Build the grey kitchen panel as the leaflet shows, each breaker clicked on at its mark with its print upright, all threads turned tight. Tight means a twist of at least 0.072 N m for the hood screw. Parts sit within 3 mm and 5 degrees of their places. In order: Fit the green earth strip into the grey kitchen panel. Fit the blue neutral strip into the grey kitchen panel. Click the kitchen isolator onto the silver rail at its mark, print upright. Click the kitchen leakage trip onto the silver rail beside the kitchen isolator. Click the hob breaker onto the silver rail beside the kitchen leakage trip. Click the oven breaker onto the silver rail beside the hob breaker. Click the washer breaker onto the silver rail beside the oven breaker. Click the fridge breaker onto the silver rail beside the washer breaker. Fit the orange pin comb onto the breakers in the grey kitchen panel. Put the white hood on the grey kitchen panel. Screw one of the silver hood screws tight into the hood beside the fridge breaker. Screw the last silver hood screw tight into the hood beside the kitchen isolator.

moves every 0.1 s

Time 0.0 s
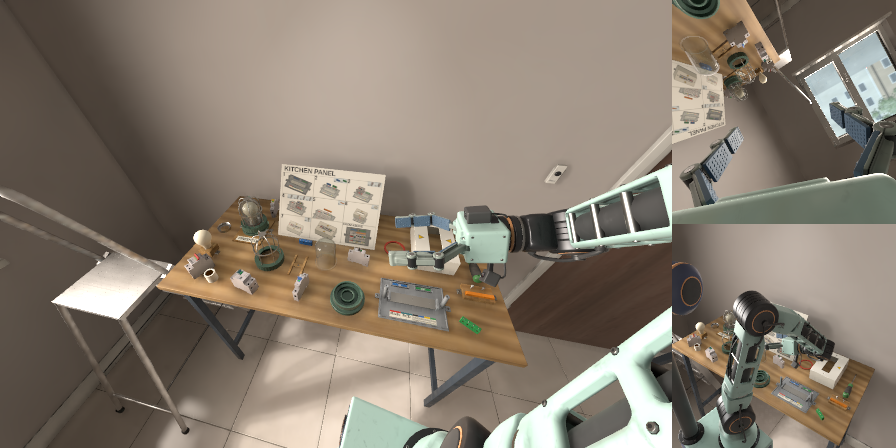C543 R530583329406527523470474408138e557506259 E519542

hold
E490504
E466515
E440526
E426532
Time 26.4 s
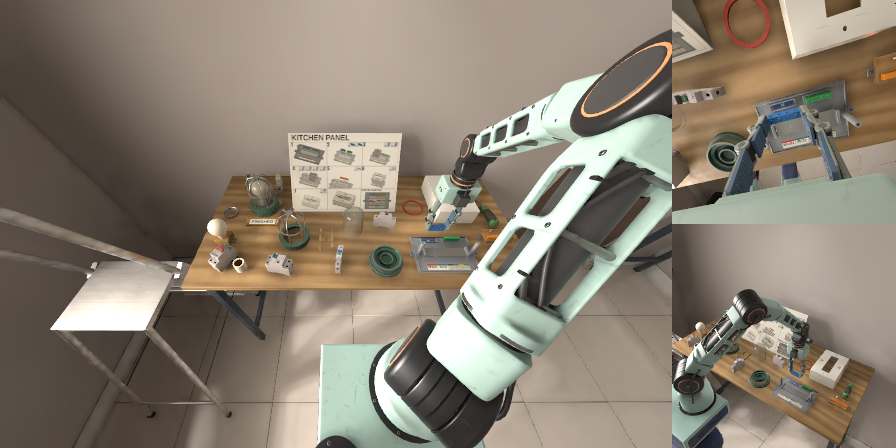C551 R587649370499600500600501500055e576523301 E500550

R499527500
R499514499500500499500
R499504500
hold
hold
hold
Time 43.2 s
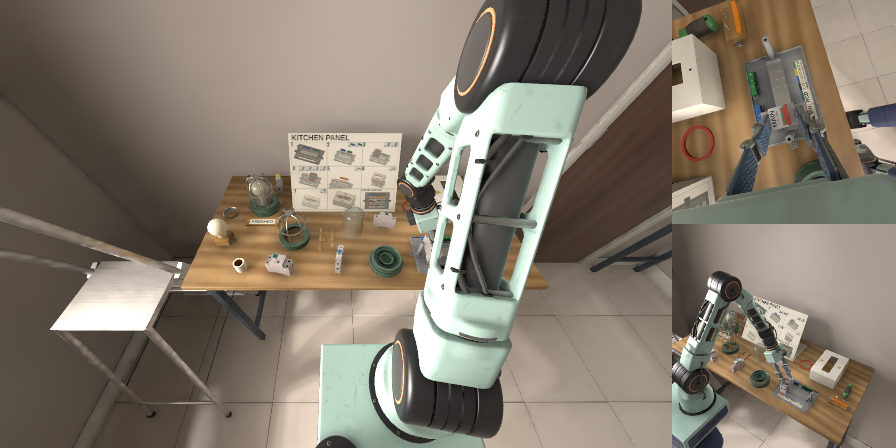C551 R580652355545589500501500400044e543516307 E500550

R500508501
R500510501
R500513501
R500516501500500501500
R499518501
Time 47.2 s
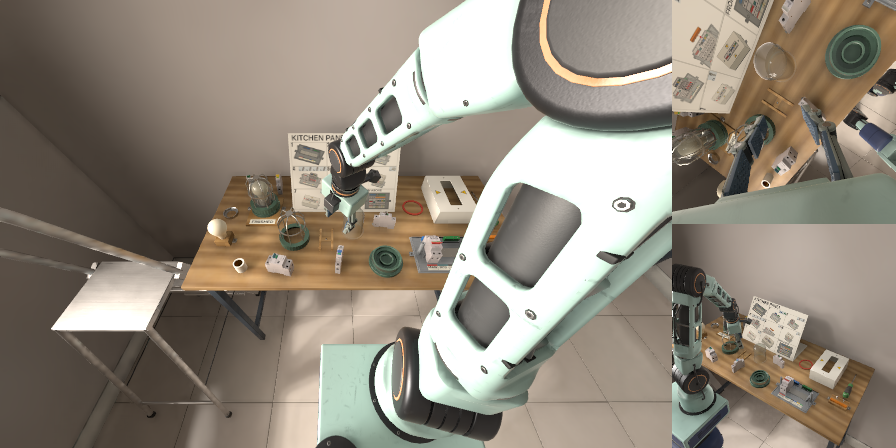C551 R500627354491596527572525436062e534502275 E500550

R452502463500484498500
R451505467501485495503
R447507474502486492500
R445508481503486490500
R445510488503487488500
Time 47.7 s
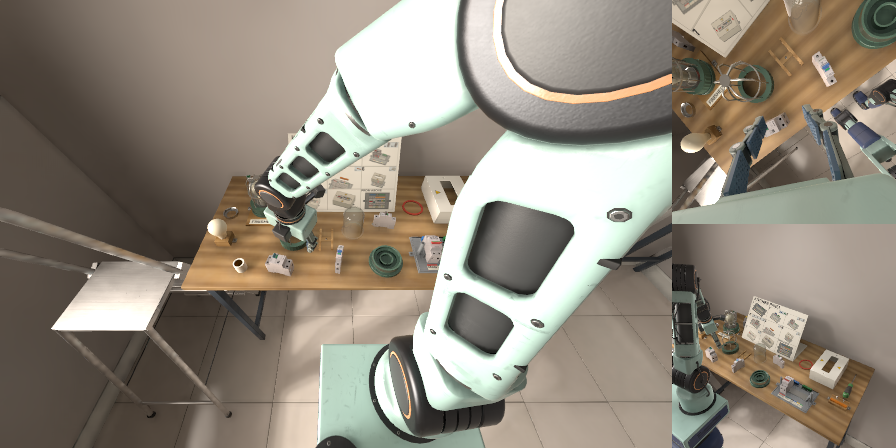C551 R472630337495596527590516460065e527503278 E500550

R450511492503488488500
R458513494503490489500
R474518496502491493500
R489521498501493496500
R498514500500496499500
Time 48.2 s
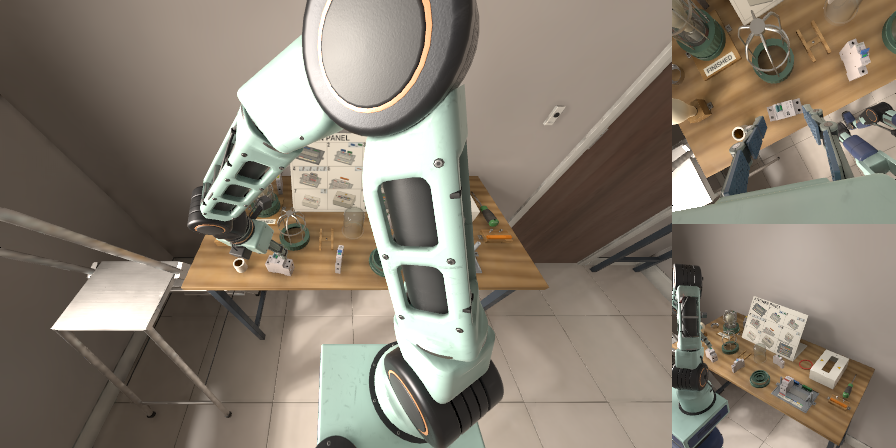C551 R454638334507595531597500476065e510512293 E500550

hold
hold
R500500500500500500500
R500500500
R500501500499500500500
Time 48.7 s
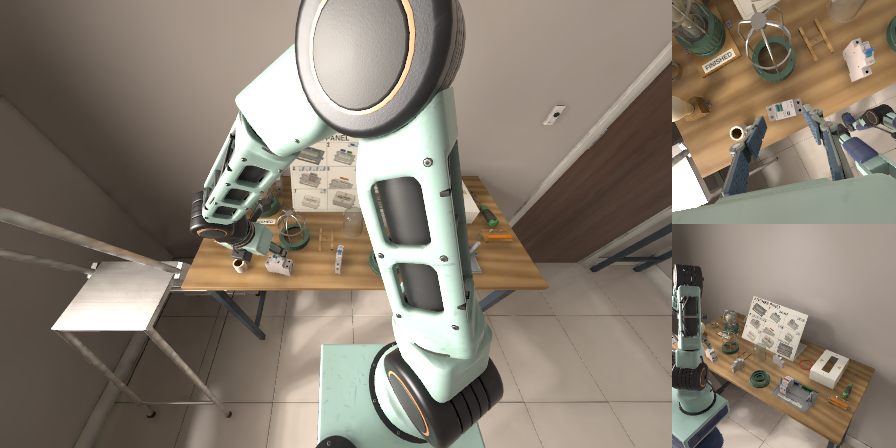C551 R454640334507595532598500478065e510512294 E500550

R501505503494500501500
R502510507487500503500
R502514509482500504500e518516536
R502517509481500505497
R502521507485500504500
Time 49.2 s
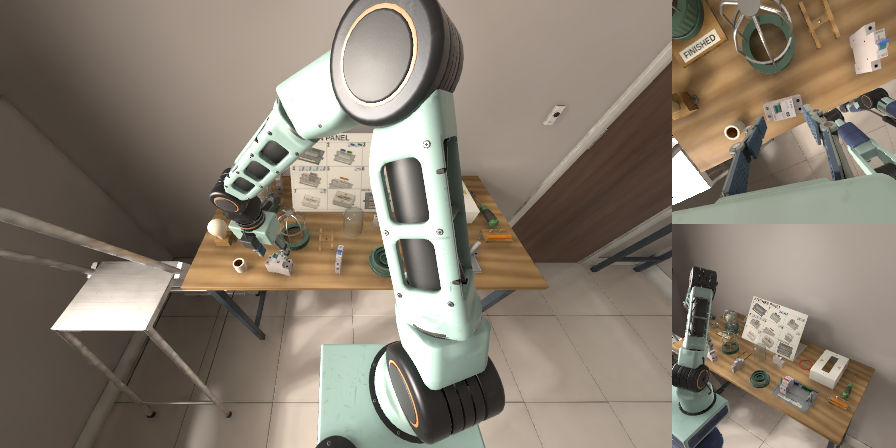C551 R454645337502600508598500478063e516519308 E500550

R501523505491500502500
R499520501
R500515500
R500508499
R500502500500500501473
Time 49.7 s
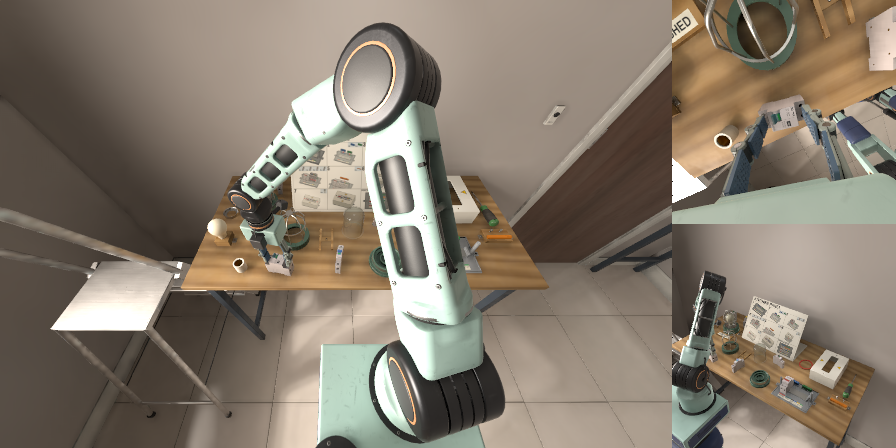C551 R454654338500600500598500478062e515525315 E500550

hold
R501500500500500500500
hold
hold
hold
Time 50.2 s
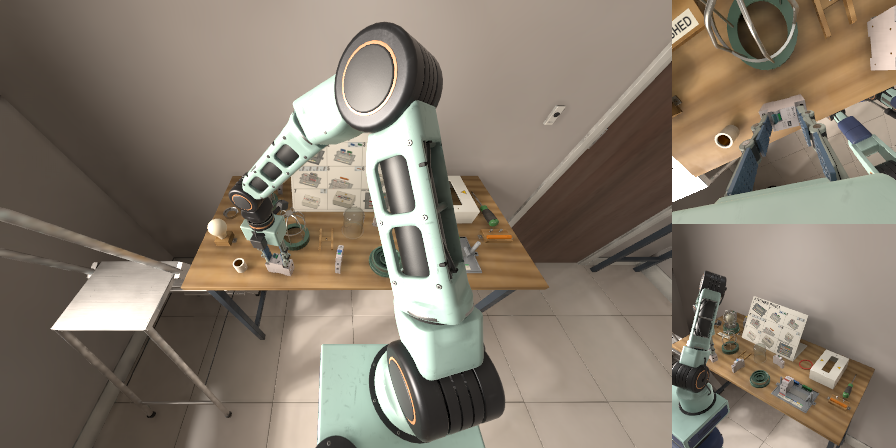C551 R454654338500600500598500478044e516525315 E500550

hold
hold
R503487501501499500500
R509472502502496500500
R524462503505490502500
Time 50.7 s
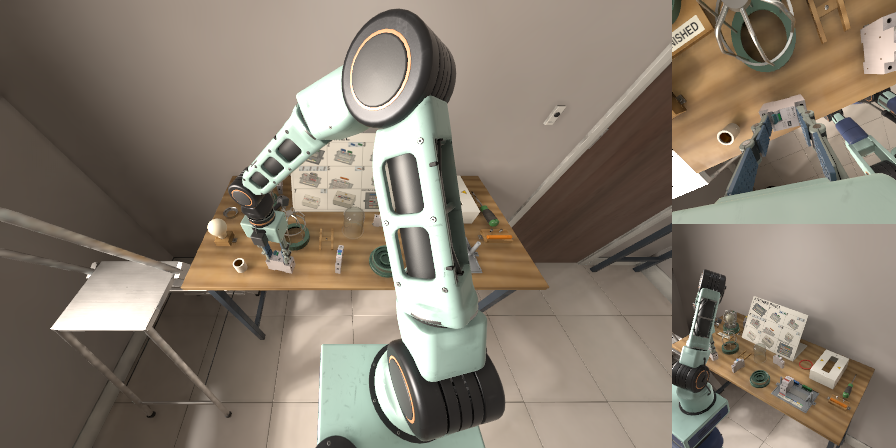C551 R456649339499600502598501481044e519521312 E500550

R539458504507484503500e541467463
R546457505508482503500e543468454
R546459506508481501500e532470443
R545465509508481499500e517476439
R545469512508482498500
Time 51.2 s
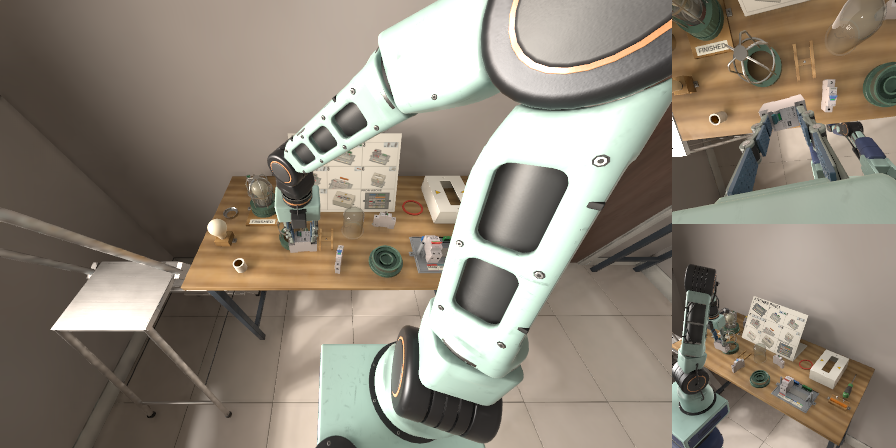C551 R477629342492599514599507511044e537505284 E500550

R548474519508481497500
R552479526508480495500
R554486532507480493500
R555493535506480491500
R558497531504479490500
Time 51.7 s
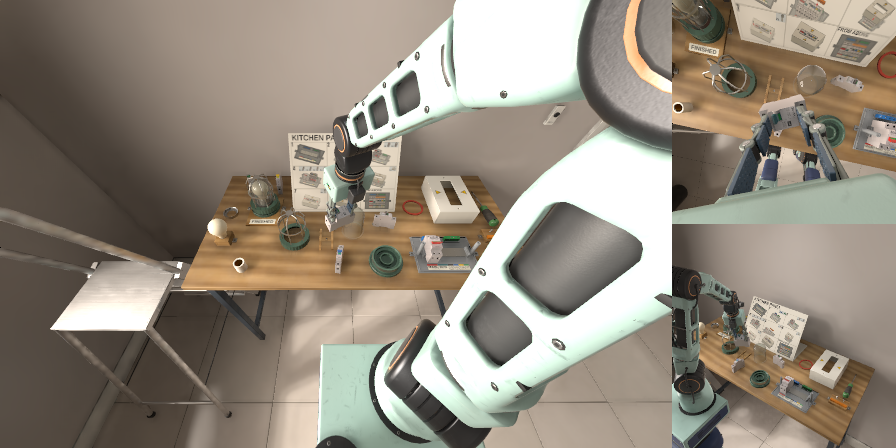C551 R507617358492596526587494549044e539501271 E500550

R561499521503479489500
R563499506502479488500e511500496
R564499493500480488500e502498488
R563500483497480489500
R561501478495480490500
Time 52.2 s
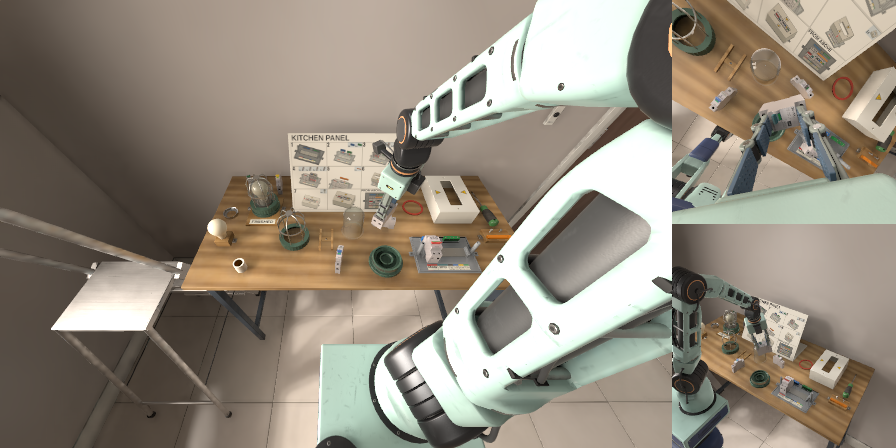C551 R537617361500596527562479575044e543501268 E500550

R562503480494480492500
R564504485492480494500
R564506493490480496500
R564509499488480497500
R560511503489481499500
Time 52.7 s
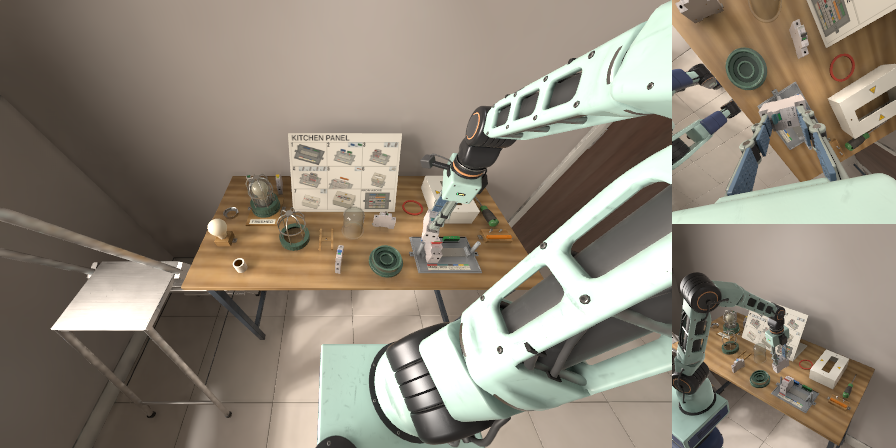C551 R575620354502599511524488596044e561505272 E500550

R553512505490483500500e556526520
R538515504493486500500
R520521503496488500500
R506518502499492499500
R501509502
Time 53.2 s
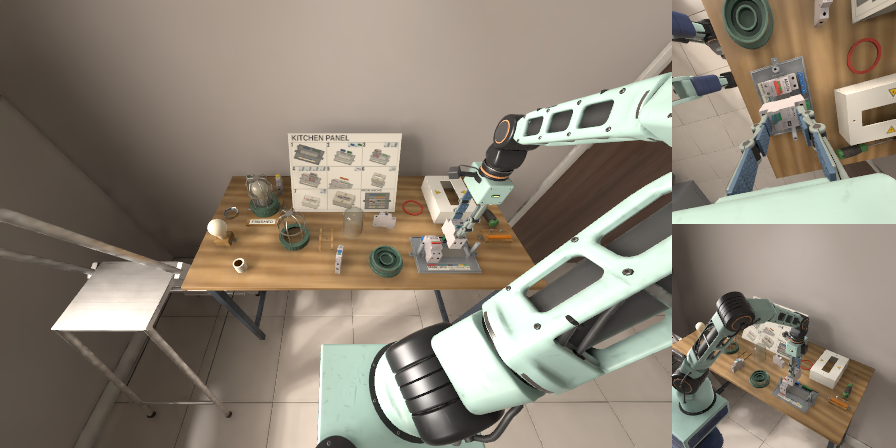C551 R592630356499600500499500600044e581516280 E500550

hold
hold
R498511501
R497524501500499500500
R498528501
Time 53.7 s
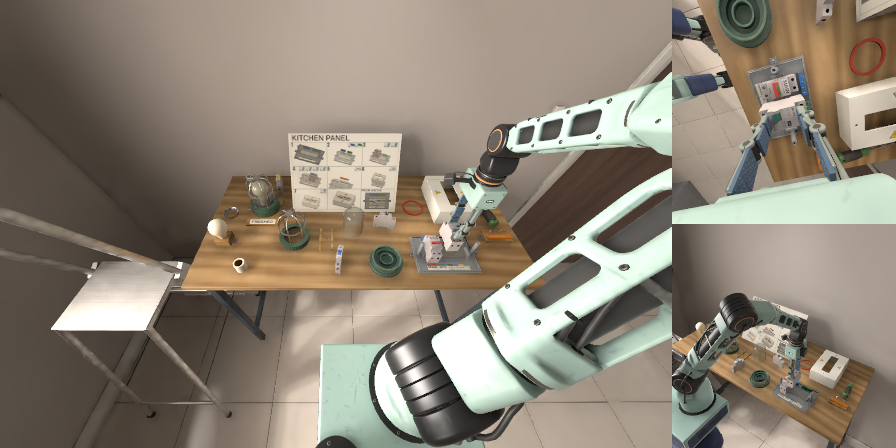C551 R592636356500600500499500600044e582518282 E500550

R498525501
R498522500
R498519500
R498517499
R498514500
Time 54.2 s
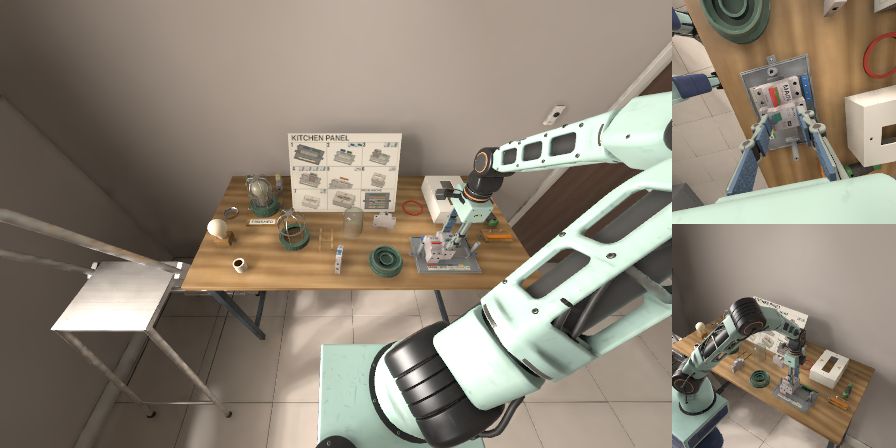C551 R591648356501600500498500600044e586522287 E500550

R498513500
R498512500
R498510500
R498508501
R498511500
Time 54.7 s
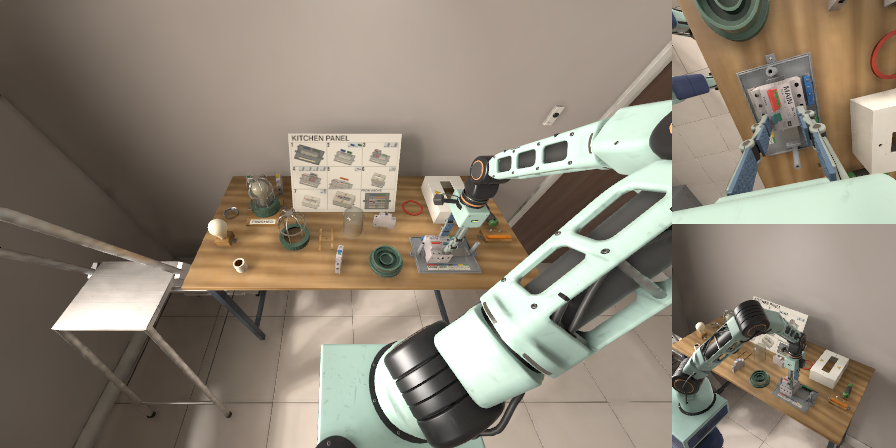C551 R592652357500600500498500600044e588524290 E500550

R498514500
R497517500
R497519501
R497519501
R497518501
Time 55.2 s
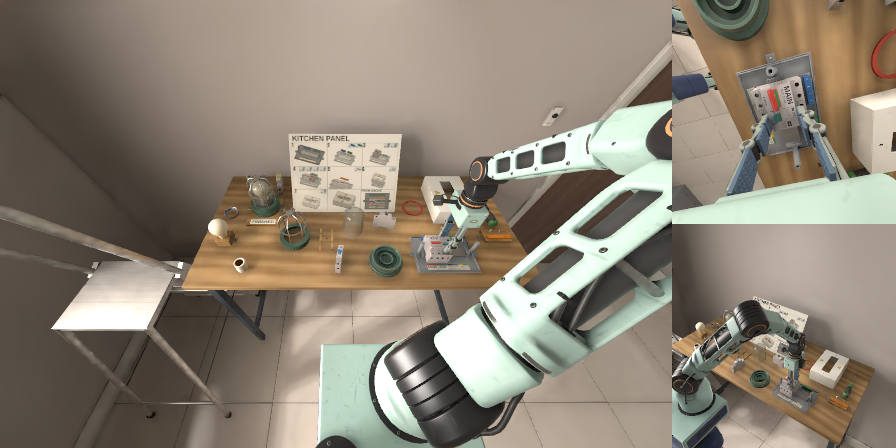C551 R592652357501600500498500600044e588525291 E500550

R497513501
R497508501
R497502501
R497498501
R497497501
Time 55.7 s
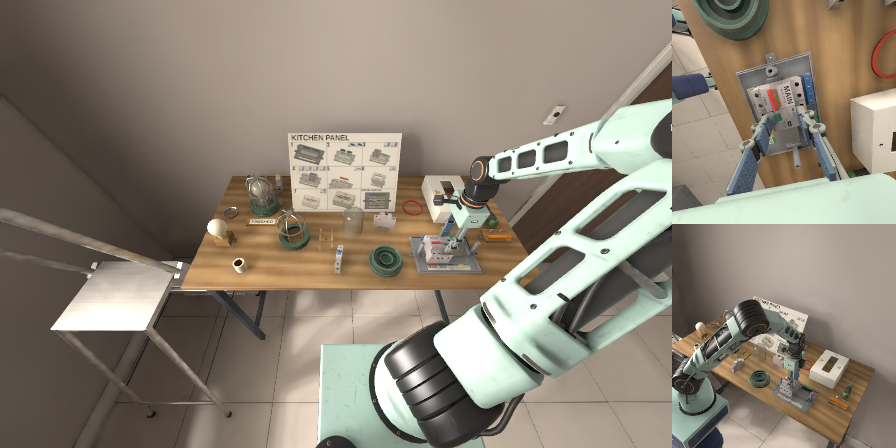C551 R591652356501600500499500600044e587524289 E500550

hold
hold
R498498501
R499499500500500501512
hold
hold
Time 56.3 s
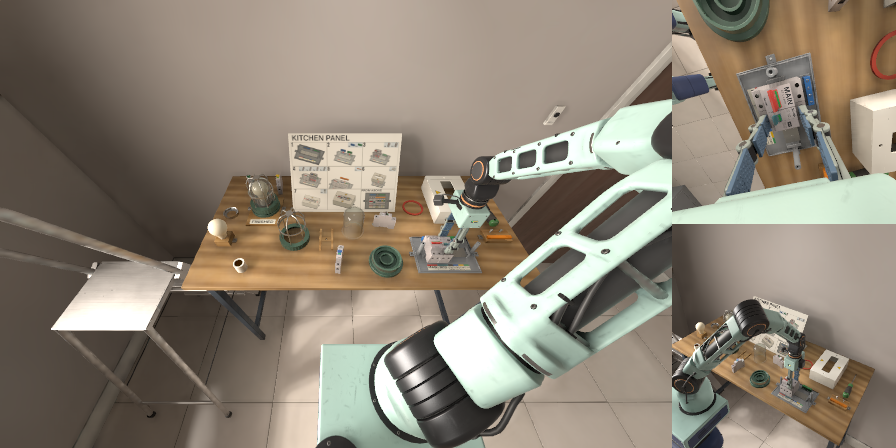C551 R591652356500600500499500600056e587524289 E500550

R500500500
hold
hold
R500486500
R498471501501502500500
R490463505507512498500
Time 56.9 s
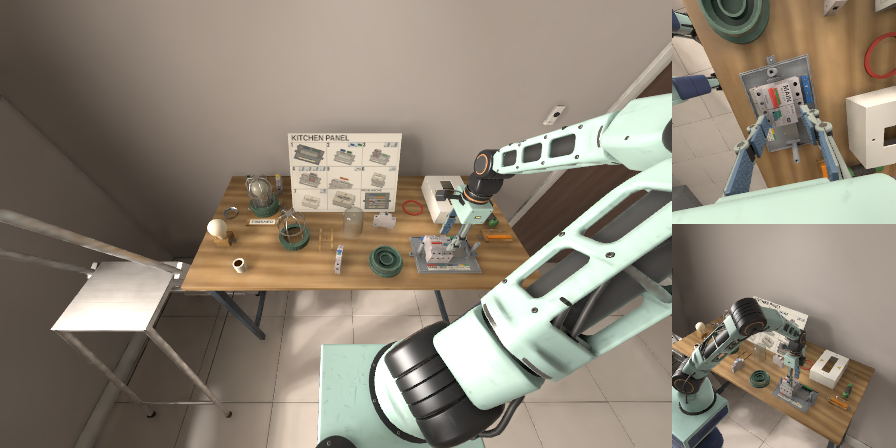C551 R591646356500600501500499600056e585521286 E500550

R480464511513523496503
R473468515516531497500
R469473518517534500503
R464482520514536505500
R460491521510537509500
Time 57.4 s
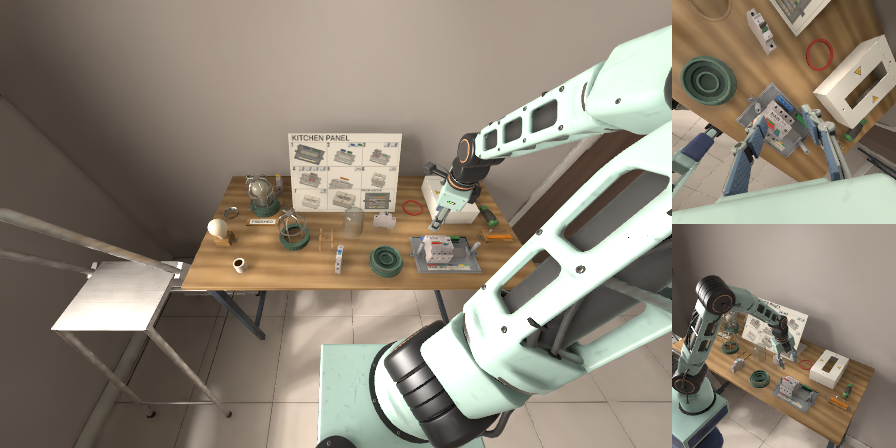C551 R576630364509596525553474581061e561507279 E500550

R457497524507537512500
R455501524506537514504
R455504523506537514500
R458508522505536513500
R464513519505534512500
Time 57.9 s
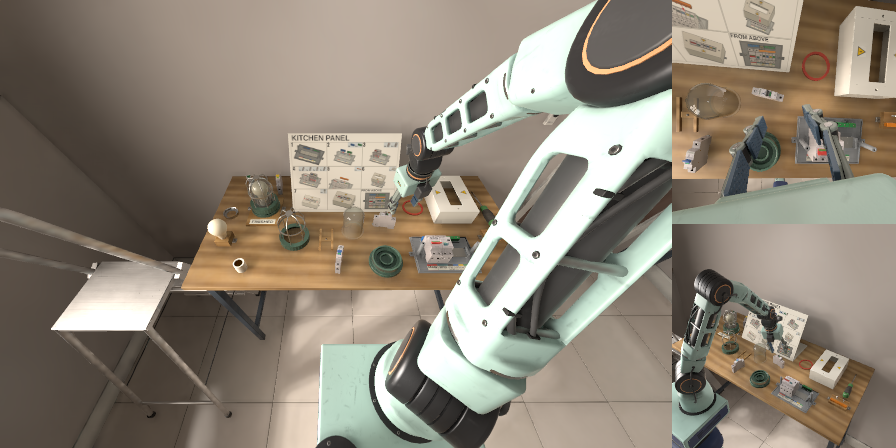C551 R553631376506595530596487524065e552507288 E500550

R473516515504530511500
R484519508503523509500
R494519503502517506500
R499512500501510503500
hold
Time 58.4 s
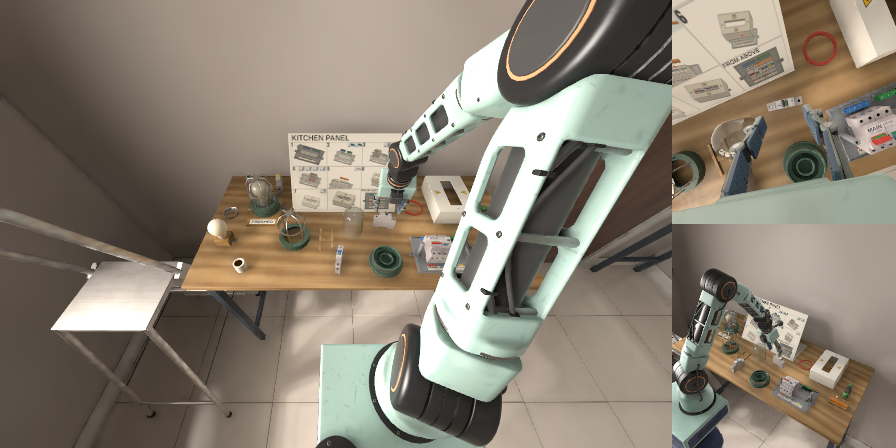C551 R545640380505595531599500485065e547510297 E500550

hold
R500500500
R500501501e506502501
R501505505494500501500e513509512
R503509509487501503500
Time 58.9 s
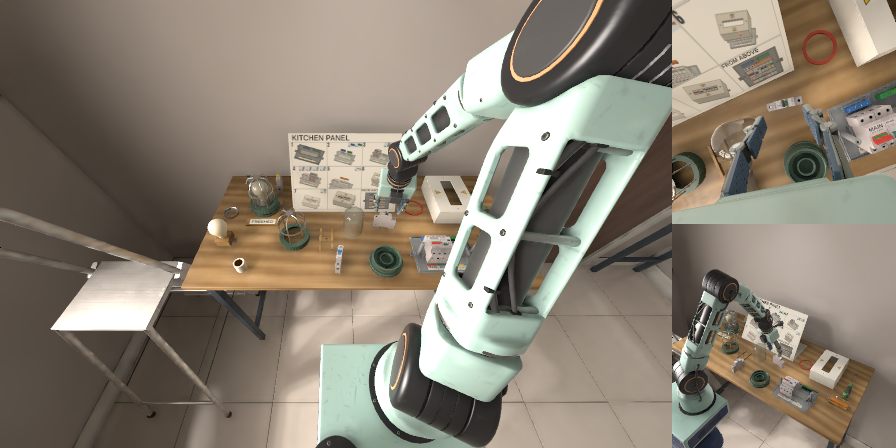C551 R545640381505596528599500484065e549512299 E500550

R503514513482502504500
R504517513481502504497
R502521510486501503500
R501523506492500501500
R500520502497500500500
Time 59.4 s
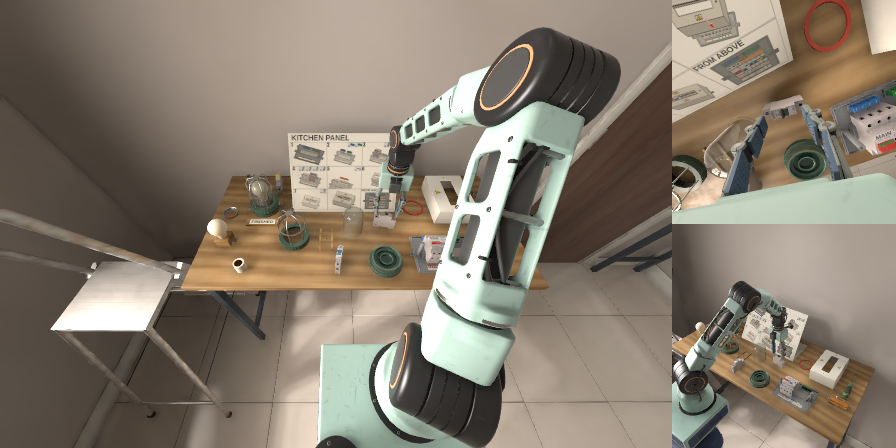C551 R546650387500600501598500482062e557527317 E500550

R500514500
R501507500
R500502500501500500473
R500500500
R500500500500500500500
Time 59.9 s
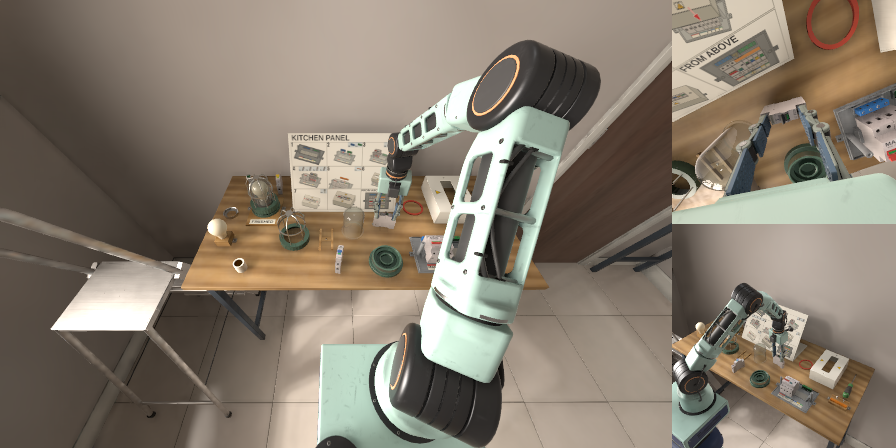C551 R546654387500600501598500482045e557529319 E500550

hold
hold
hold
hold
hold
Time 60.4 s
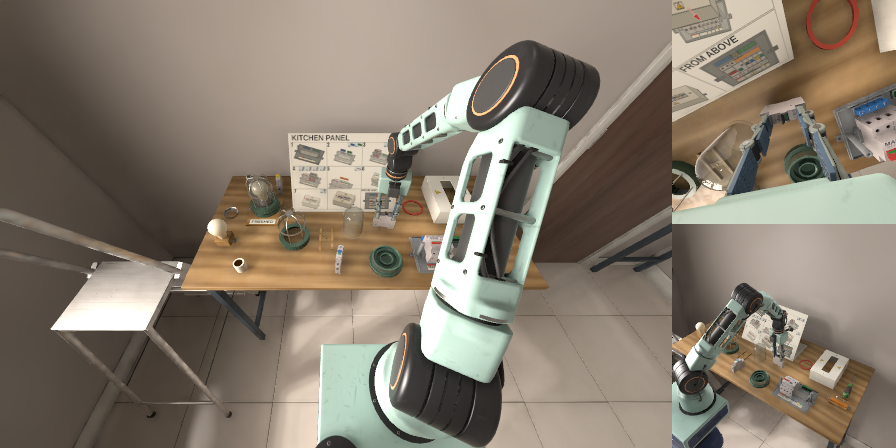C551 R546654387500600500598500482044e557529319 E500550

R502488499501499500500
R504474498502495499500
R510462494506485498500
R516456490510476496500
R522453488513471494500
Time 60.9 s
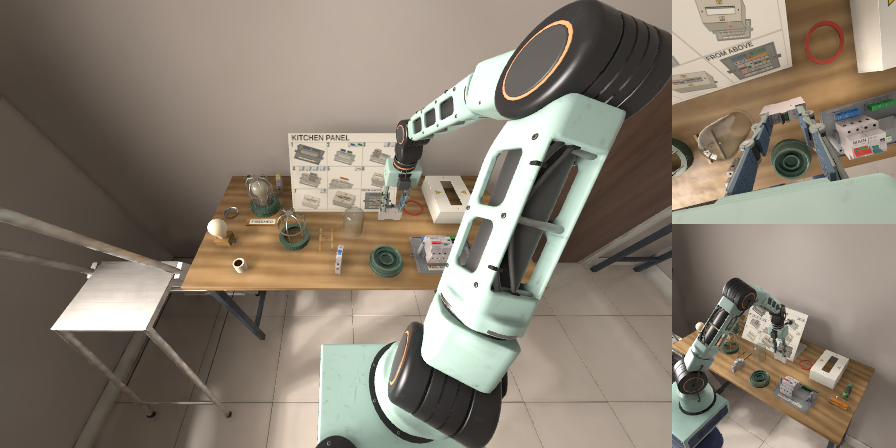C551 R550640384502599510600498503044e557518306 E500550

R524453487512468492500
R527458485510467489500
R532465482507467488500
R539478477502467487500e502488464
R547491474497467486500e507494474
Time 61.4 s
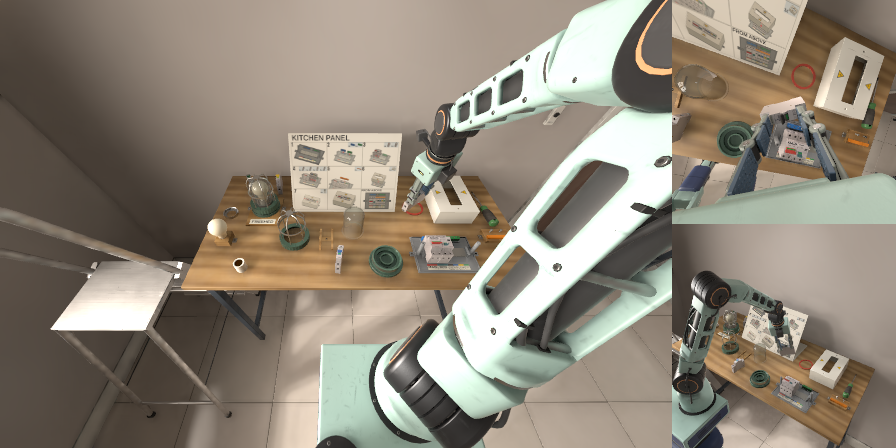C551 R567619376508595530578475557044e556506280 E500550

R552499472494467487500e511499482
R551503471491468489500e517502487
R546507472486470494500
R541510475481472500500
R534513480481475503500
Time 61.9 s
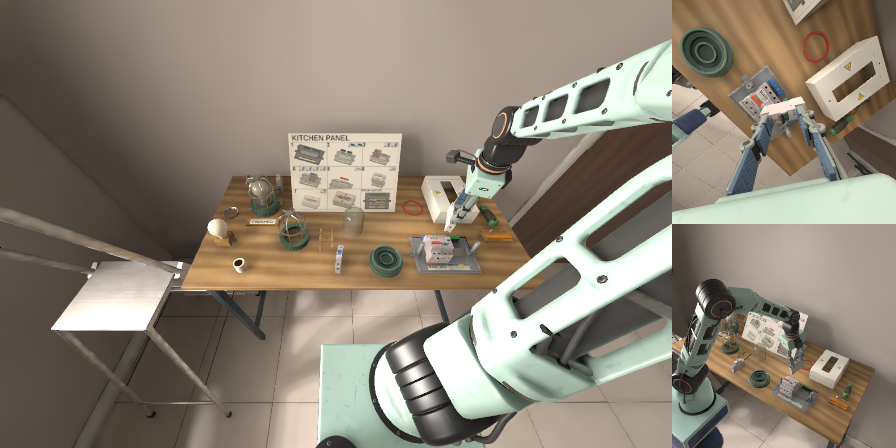C551 R593621361506599516529483594044e570509276 E500550

R525516485485479504500
R514519491491482502500
R506519497496485501500
R501512499498491500500
R500504500
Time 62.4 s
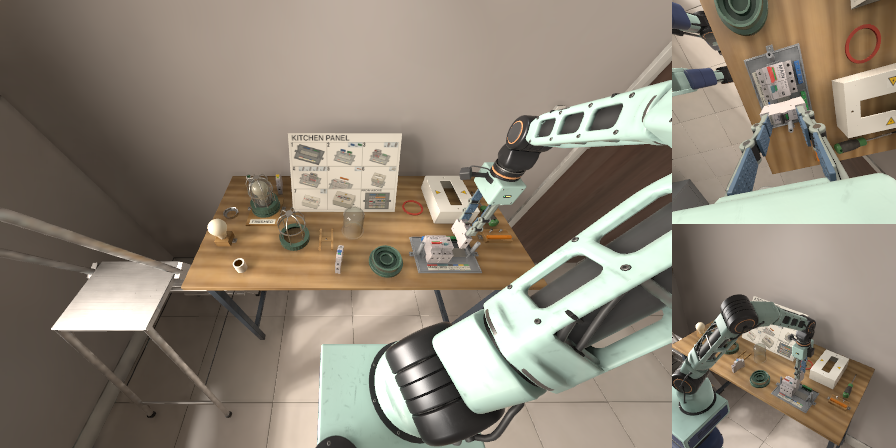C551 R600630357499600500499500600044e583518281 E500550

hold
hold
R499512500
R498524500501501500500
R498528500
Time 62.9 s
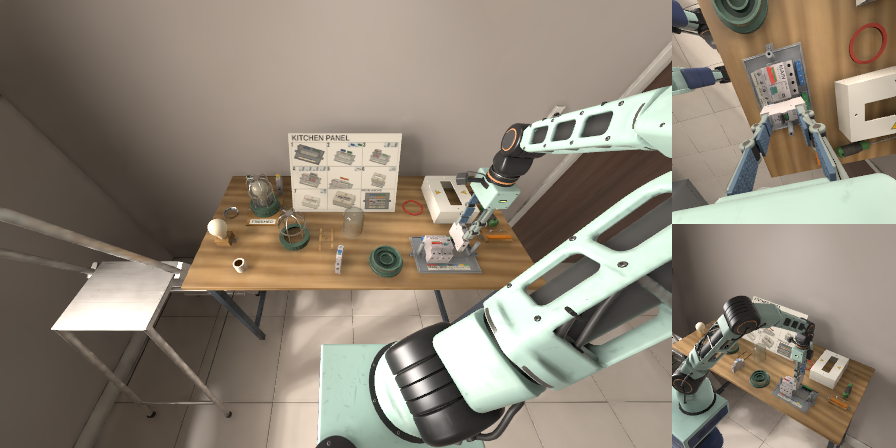C551 R600634357500600500499500600044e585519283 E500550

R499526500
R499522500
R498520500
R498517500
R499514500
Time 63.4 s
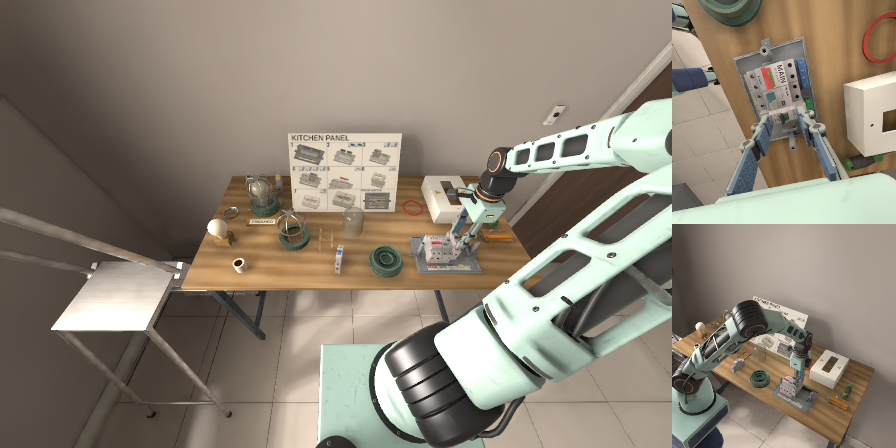C551 R599648356500600501499499600044e588524287 E500550

R498512500
R498512500
R498510500
R498509501
R498511502e505507503
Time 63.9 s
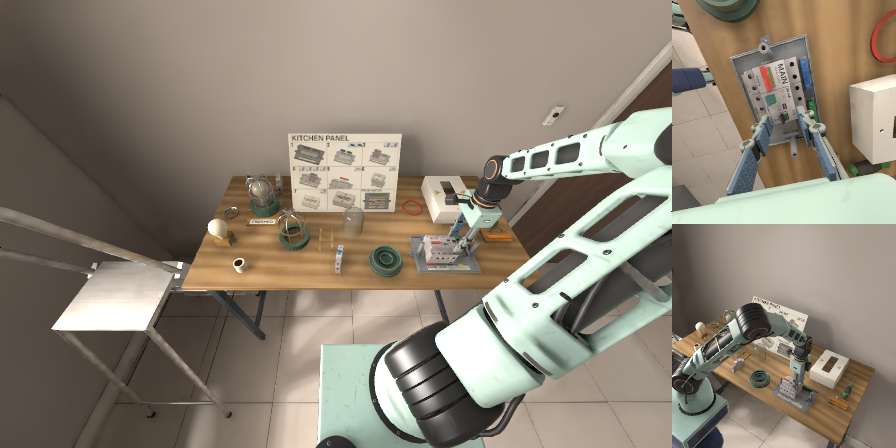C551 R599652357500600501499499600044e590526290 E500550

R498514502
hold
hold
R498510502
R498506502
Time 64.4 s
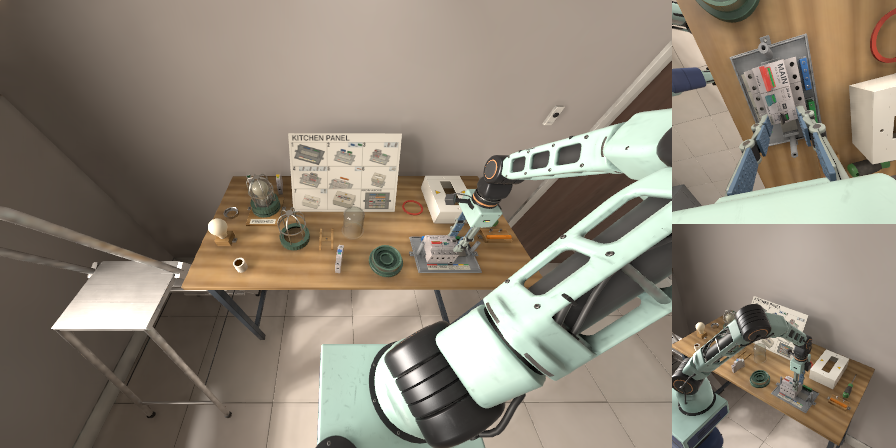C551 R599652357500600501499499600044e590526289 E500550

R498502502
R498499502
R498498502
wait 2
R499499501
R499499501500500500512
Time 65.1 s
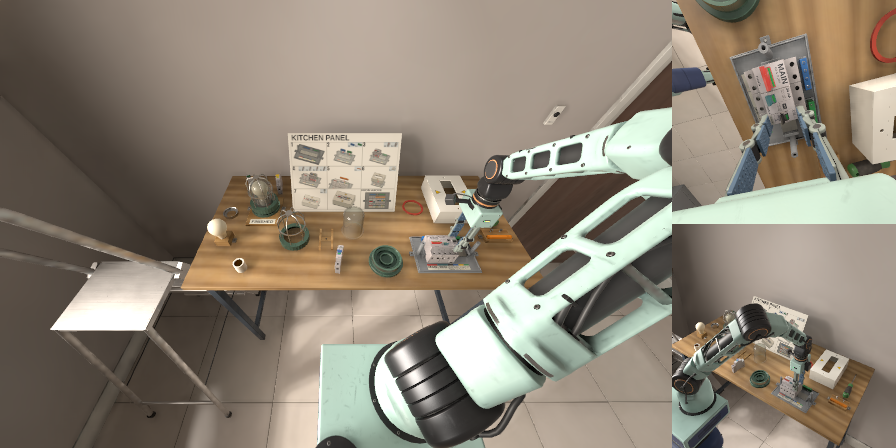C551 R599652356500600501499499600044e590526288 E500550

hold
hold
R501500500
hold
hold
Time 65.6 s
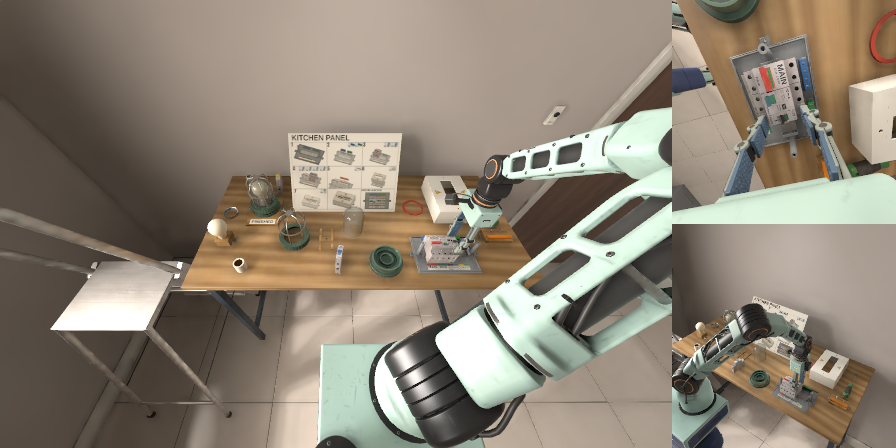C551 R599652356500600501499499600056e590526288 E500550

hold
R500487500
R497473499501501500500
R484464498505501498500
R470464497510501496503
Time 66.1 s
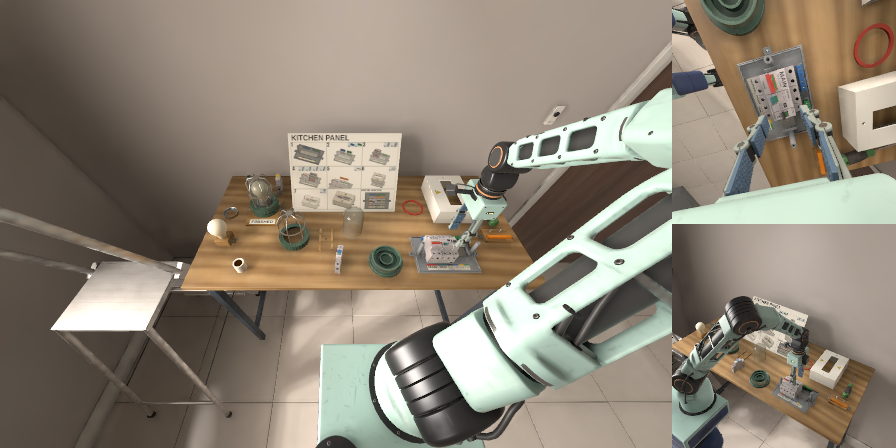C551 R594640356502600506500494600056e584519283 E500550

R457466498514502494500
R450470501515503494500
R447478510512502497500
R446486519509502500500
R445494520505502504500
